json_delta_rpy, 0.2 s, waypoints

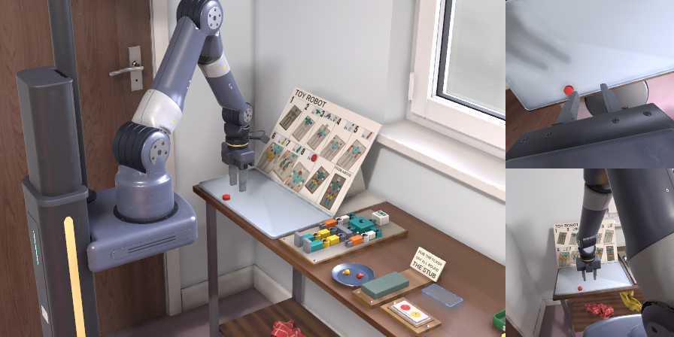R 415 135 74, 0 -1 -100, 1 -100 1, 42. Base. Camera -629 -1614 1032, 48 77 -41, 85 -53 0

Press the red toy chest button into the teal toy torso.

{"arm": {"position": {"x": -5.6, "y": 40.0, "z": -5.6}, "rotation": {"roll": 0.5, "pitch": 0.1, "yaw": 0.0}}}
